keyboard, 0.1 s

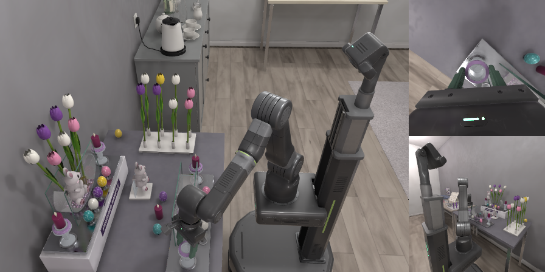R -76 1016 629, -13 99 -11, -66 0 75, 55. Base. Camera 1123, -1 64 77, 100 1 0

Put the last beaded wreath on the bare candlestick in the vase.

> a1 z13
